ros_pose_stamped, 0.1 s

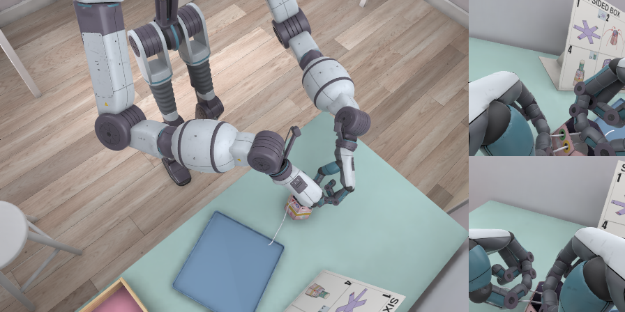R 707 -11 895, 1 34 -94, 100 3 3, 0, tips 25 49 134, 28 64 136, 9 56 79. L 718 26 859, -10 -79 -60, -99 4 10, 0, tips 24 -50 132, 28 -66 134, 9 -55 83. Base. Camera 880 -490 1932, -34 32 -88, 60 80 6
right_pose: {position: {x: 0.7067, y: -0.0108, z: 0.8949}, orientation: {x: -0.683, y: -0.710, z: -0.128, w: 0.114}}
right_gripper: {position: 0.0000}
right_thumb: {thumb_x: 0.0245, thumb_y: 0.0494, thumb_z: 0.1340}
right_index: {index_x: 0.0283, index_y: 0.0642, index_z: 0.1359}
right_middle: {middle_x: 0.0089, middle_y: 0.0555, middle_z: 0.0790}
left_pose: {position: {x: 0.7184, y: 0.0259, z: 0.8588}, orientation: {x: 0.635, y: -0.629, z: 0.274, w: 0.353}}
left_gripper: {position: 0.0000}
left_thumb: {thumb_x: 0.0244, thumb_y: -0.0501, thumb_z: 0.1323}
left_index: {index_x: 0.0280, index_y: -0.0656, index_z: 0.1339}
left_middle: {middle_x: 0.0090, middle_y: -0.0546, middle_z: 0.0830}
base: {forward: 0.0000, left: 0.0000, turn_left: 0.000}

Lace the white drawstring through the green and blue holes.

right_pose: {position: {x: 0.7066, y: -0.0109, z: 0.8951}, orientation: {x: -0.683, y: -0.710, z: -0.128, w: 0.114}}
right_thumb: {thumb_x: 0.0253, thumb_y: 0.0591, thumb_z: 0.1290}
right_index: {index_x: 0.0298, index_y: 0.0550, index_z: 0.1300}
right_middle: {middle_x: 0.0089, middle_y: 0.0553, middle_z: 0.0792}
left_pose: {position: {x: 0.7185, y: 0.0261, z: 0.8586}, orientation: {x: 0.635, y: -0.629, z: 0.274, w: 0.354}}
left_gripper: {position: 0.0023}
left_thumb: {thumb_x: 0.0239, thumb_y: -0.0409, thumb_z: 0.1333}
left_index: {index_x: 0.0265, index_y: -0.0754, index_z: 0.1355}
left_middle: {middle_x: 0.0090, middle_y: -0.0528, middle_z: 0.0907}
base: {forward: -0.0001, left: 0.0000, turn_left: 0.000}
